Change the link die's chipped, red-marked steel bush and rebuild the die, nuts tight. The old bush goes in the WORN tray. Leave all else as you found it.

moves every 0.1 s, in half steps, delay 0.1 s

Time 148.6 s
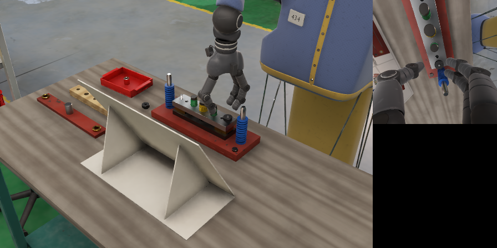C535 R524662509500600500587500549050t500463677i515536678m485535678e459540586

R402480528500488500500
R398490533500488500500e472510589
R399498534501488501500e476512581
R402504537501488501500e477518574
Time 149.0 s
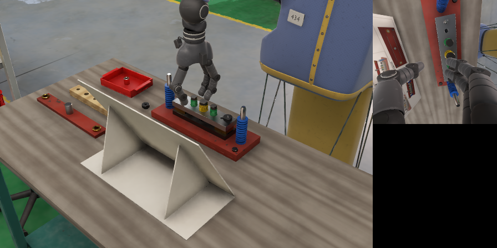C535 R499659516501600500582500557050t500463677i515536678m485535678e452541610

R405512540501488501500e477524574
R405516545500488503500e480526574
R408522548500490503500e481530573
R412526552500490503500e482532571
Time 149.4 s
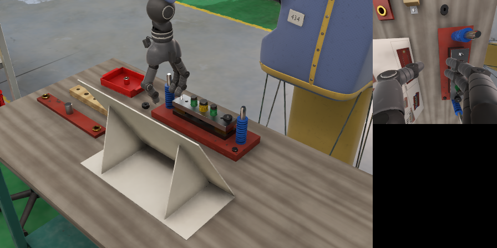C535 R480662525501600500577499564050t500463677i515536678m485535678e449545622

R420534559500488503500e482536574
R430538566500488503500e484540575
R447548574500490503500e485544577
R464556579501490501500e487546578
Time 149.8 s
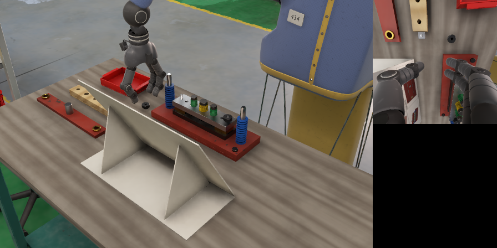C535 R463670538501600500572500570050t500463677i515536678m485535678e445553638

R488554577501492501500e489546572
R509550569e493540560
R520538552500498503500
R521522531
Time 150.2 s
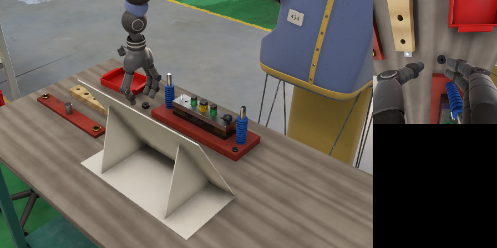C535 R461682554500600500568500573050t500463677i515536678m485535678e443562654

R515510514
hold
hold
R503496500
hold
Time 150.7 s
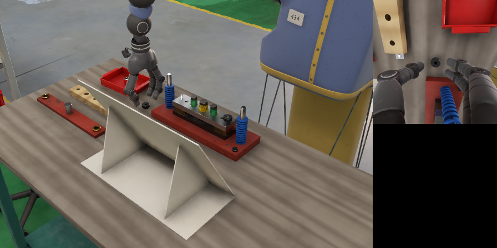C535 R463685557500600500568500573050t500463677i515536678m485535678e443564657

hold
R503496500
hold
R503496500
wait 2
R503514500t500508500i500491500m500492500
R500530500t500512500i500488500m500488500
R500534500t500512500i500488500m500488500
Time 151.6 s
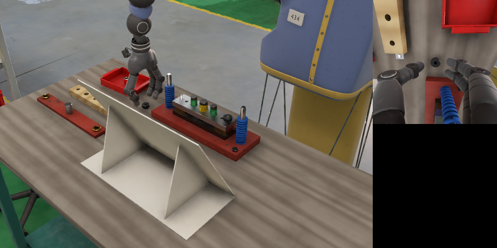C535 R463687557500600500568500573043t500466677i515532678m485532678e442566656

R503528500t500512500i500488500m500488500
R504516501500500500500t500502499i500498499m500498499
Rt500505499i500495499m500496499
Rt500505499i500496499m500497499
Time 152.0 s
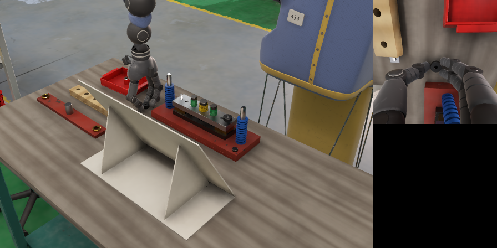C535 R462692557500600500568500573021t500477676i515521678m485521678e441568655

Rt500506499m500496499
hold
Ri500496499
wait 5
Re500500500
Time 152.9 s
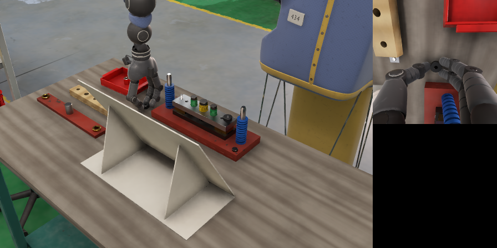C535 R462692557500600500568501573019t500478676i515520678m485520677e441568655

R504498501
R503492500
R503478500
R501462496
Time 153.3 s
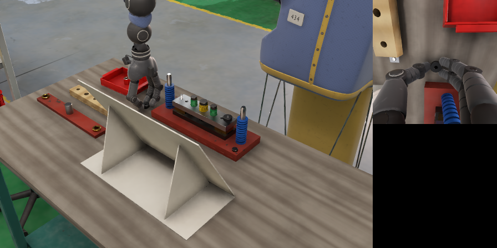C535 R462691557500600500568500573018t500479676i515520678m485520677e442567655

R498450484
R495440470e507470487
R500426456e510458471
R510416446e512452461
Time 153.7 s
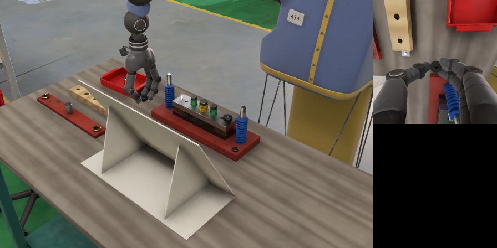C535 R461678551500600500568500573018t500479676i515520678m485520677e444559652

R527418443e513452454
R544420442e514452447
R561432447e514456447
R572442453e514460447
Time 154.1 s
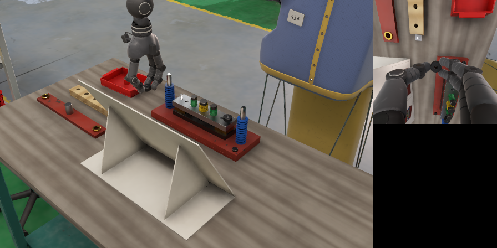C535 R468663540500600500568500573018t500479676i515520678m485520677e446551644

R584460466e513468454
R591474482e510478463
R585494503e504492481
R570510522e497504500
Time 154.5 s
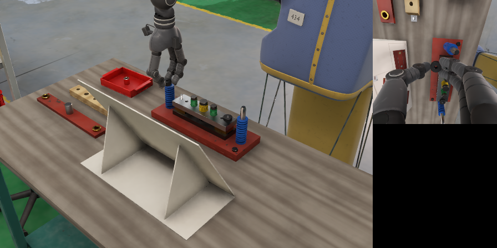C535 R488656534499600500568500573018t500479676i515520678m485520677e450542632

R548516528e493512510
R528514526e492514514
R513508515
hold
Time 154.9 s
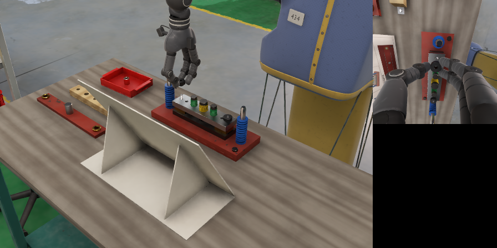C535 R494659540500600500568500573018t500479676i515520678m485520677e449543633

hold
hold
R503514500
R501530501
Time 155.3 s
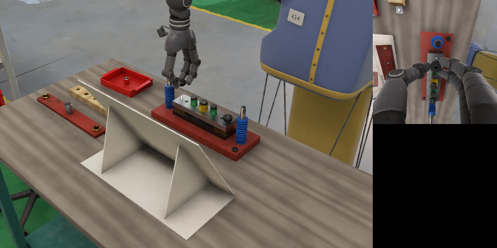C535 R494660539500600500568500573018t500479676i515520678m485520677e449544632

R501534501
R501528501
R503518500
R504512501
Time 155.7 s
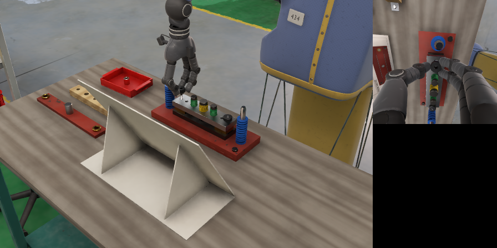C535 R494667540500600500568500573018t500479676i515520678m485520677e447547631

R504506498
hold
R503498500
R503500503t500503499i500497499m500498500
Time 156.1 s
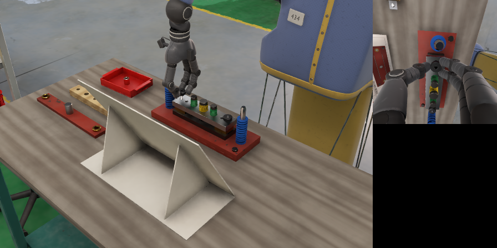C535 R494668540500600500568500573018t500479676i515520678m485520677e447548630

hold
R500500500
R501502499
R504504498e499504501
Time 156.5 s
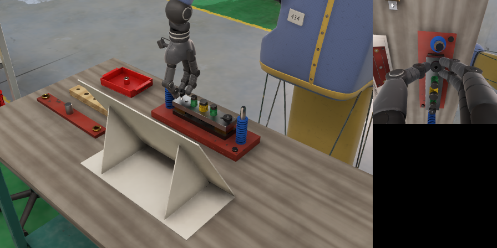C535 R494669540500600500568500573019t500479676i515520678m485520678e446549630

R506506500e499504501
R504506501e497506503
R503504500
R503502500
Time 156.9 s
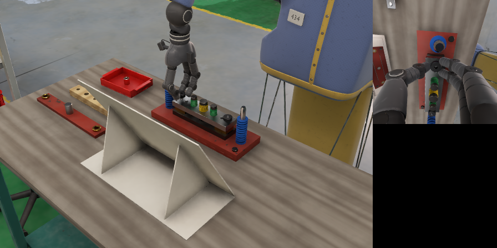C535 R494671540500600500568500573019t500479676i515520678m485520678e446549629

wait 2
R504500498t500502499i500498499m500499499
Rt500501500i500499500m500499500
R503498500t500499500i500501500m500501500
Rt500498500i500502500m500503500
Rt500496500i500504500m500504500
Rt500496500i500505500m500505500
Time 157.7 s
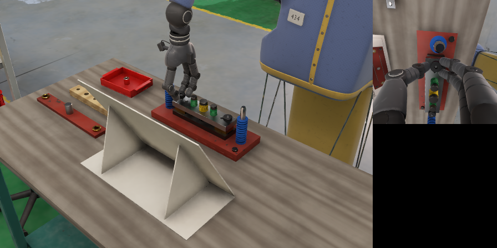C535 R494671540500600500568500573022t500477676i515521678m485521678e446549629

hold
Rt500498500i500503500m500503500
hold
Rt500499500
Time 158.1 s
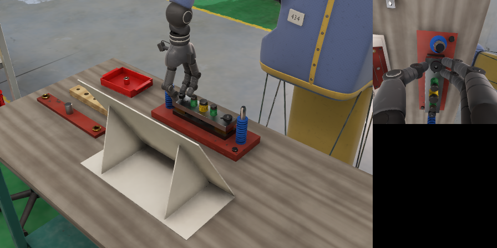C535 R494671540500600500568500573030t500473676i515526678m485526678e446549629

R501496499
R489496498
R480496492
R499496477
R525498468
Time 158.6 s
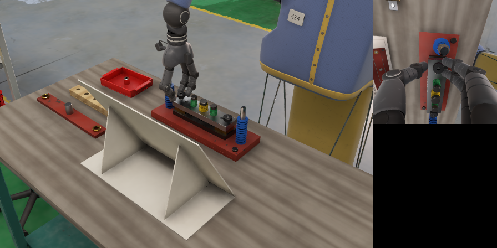C535 R492671538500600500568500573034t500473676i515527678m485531679e446550628

R546498489m500494499e505492472
R552498521i500491499m500498500e503494503
R529496536i500493499
R501496534i500498500
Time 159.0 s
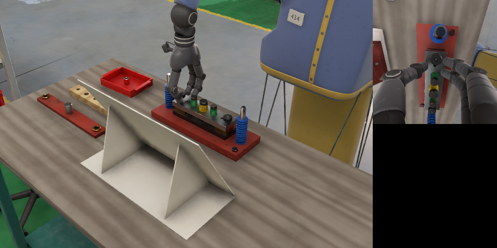C535 R499671538500600500568500573032t500472676i515528678m485526678e447548625

R487498532
R483500533i500501500
R484500534t500510498
R485500524t500514498
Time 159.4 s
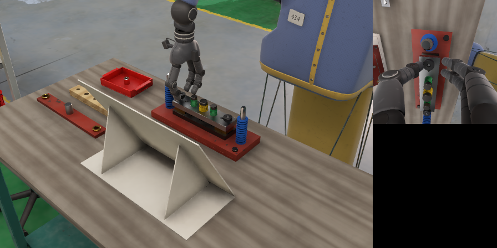C535 R497671543500600499567501574041t500462678i515526678m485526678e446550632

R481498485t500516497e498504496
R476498444t500514497e502494460
R497498434t500509498
R525498450t500499500
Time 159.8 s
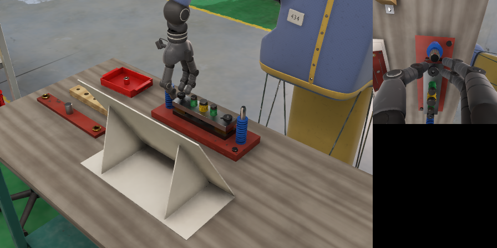C535 R491671539500600500568500573029t500477675i515526678m485531679e446549628

R545498490t500495501
R552498524t500494501i500490498
R530498539t500496501
R501496534i500498500
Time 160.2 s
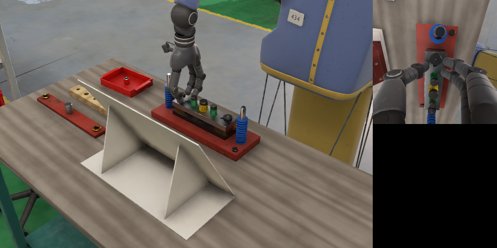C535 R499671538500600500568500573030t500474676i515528678m485526678e447549625

R485498530e496508543
R483500533i500501500
R484500534t500510498
R485500524t500514497
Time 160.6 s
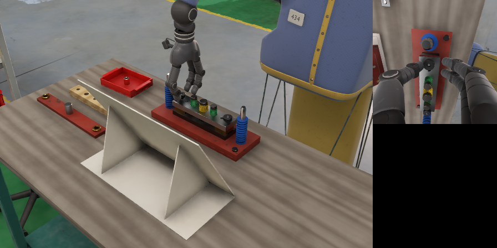C535 R497671543500600499567501574042t500462678i515526678m485526678e446549632

R478498485t500516497
R477498446t500515497e499500460
R497498434t500509498e504492440
R525500450t500499500e505494445
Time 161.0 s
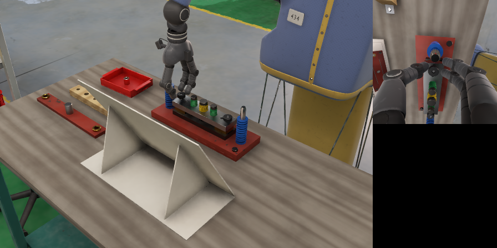C535 R492671541500600500568500574028t500476676i515527678m485527678e446550632

R545498490t500494501e502498477
R550498525i500490499e499500507
R527496539t500496501i500493499
R501498534i500498500
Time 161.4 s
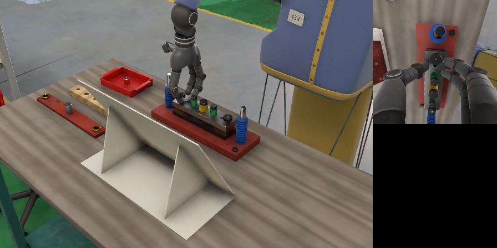C535 R500671539500600500568500574031t500473676i515527678m485526678e447548626

R488498530
R483500533
R484500534t500510498
R484500526t500514497
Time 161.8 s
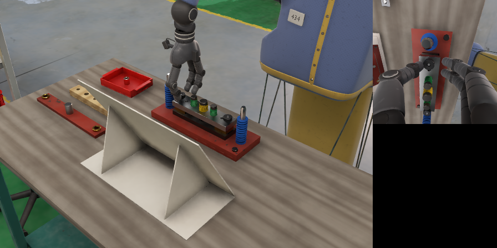C535 R497671543500600499567501574042t500462678i515526678m485526678e446550632

R480500486t500516497e499504499
R477498446t500514497e502498460
R498496432t500509498e502494439
R524498448t500499500e503496445
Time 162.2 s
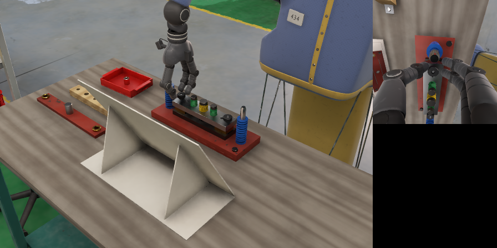C535 R492671539500600500568500573028t500477675i515526678m485530679e446550628

R542498490t500495501e502498477
R550498523t500494502i500490498e500500506
R535498527t500496501i500493499
R515498514i500498500
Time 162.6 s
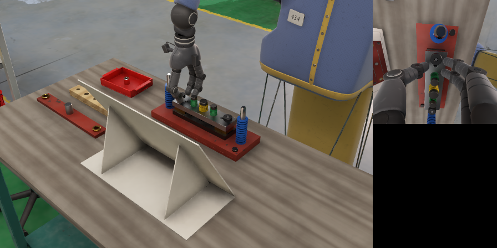C535 R499671538500600500568500573030t500474676i515528678m485526678e447548624

hold
Ri500501500
hold
hold
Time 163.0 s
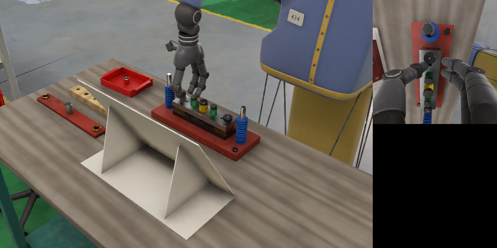C535 R501671539500600500568500574031t500472677i515526678m485526678e447548625

R498498511
R489498523
R484498529
R483500533
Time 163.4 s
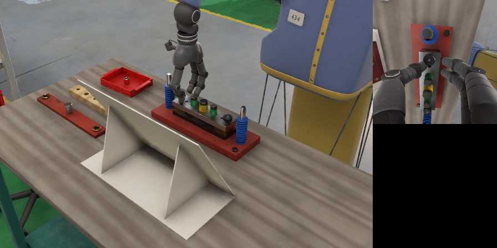C535 R499671541500600500568500574036t500467678i515526678m485526678e446549628

R484500534t500510498
R485498524t500513497
R480498486t500515497e500502497
R477498446t500514497e502496460
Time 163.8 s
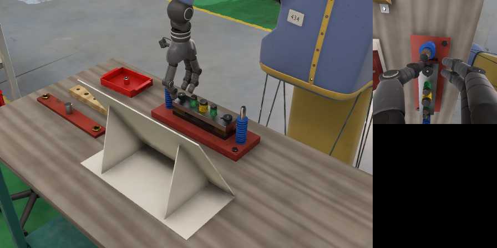C535 R494671546500600499568500573038t500465678i515526678m485526678e445552636

R498498432e501494441
R525498450t500498501e504492446
R545498490t500495501
R550498525t500494501i500490498
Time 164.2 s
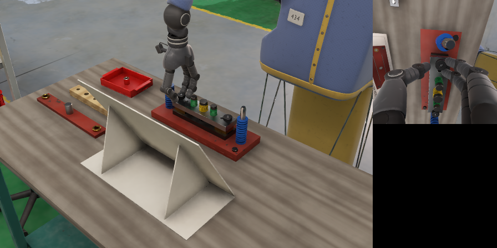C535 R495672536500600501568499573032t500477676i515535680m485527678e447549624

R530496539i500493499
R501496534i500498500
R487498529t500501500
R483500533i500501500
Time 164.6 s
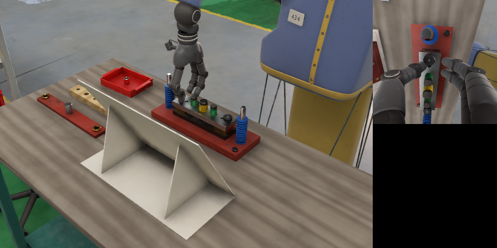C535 R499671541500600499568501574037t500467677i515526678m485526678e446549628

R484500534t500510498
R484500526t500513498e497508535
R480500486t500516497e498504496
R477498446t500514497e499500460
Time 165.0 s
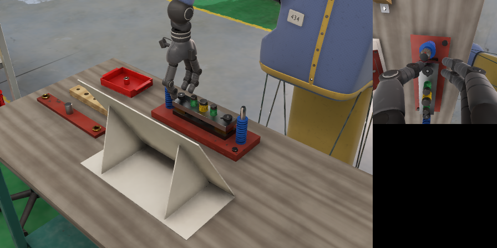C535 R494672546500600499568500574039t500465678i515526678m485526678e445551636

R497498434t500508498e503496442
R525498450t500499500e504494446
R545498490t500495501e504496476
R550498525t500494501i500490498
